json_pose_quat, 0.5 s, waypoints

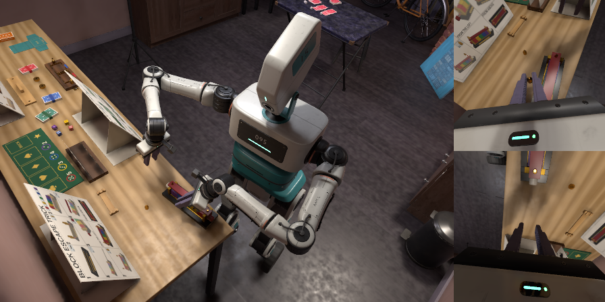R 352 -379 133, -2 -27 -96, 100 -6 0, 32. L 410 -158 97, 25 -58 -78, -92 -39 -1, 15. Base. Camera 872 314 1192, -55 -34 -76, -61 79 8
{"right": {"position": [0.352, -0.379, 0.133], "rotation": [0.092, 0.723, 0.678, -0.099], "gripper": 0.032}, "left": {"position": [0.410, -0.158, 0.097], "rotation": [0.181, 0.785, -0.521, 0.281], "gripper": 0.015}, "base": [0.000, 0.000, 0.000]}

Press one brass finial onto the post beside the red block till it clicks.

{"right": {"position": [0.352, -0.379, 0.134], "rotation": [0.093, 0.723, 0.678, -0.099]}, "left": {"position": [0.360, -0.068, 0.121], "rotation": [0.168, 0.813, -0.479, 0.286], "gripper": 0.000}}
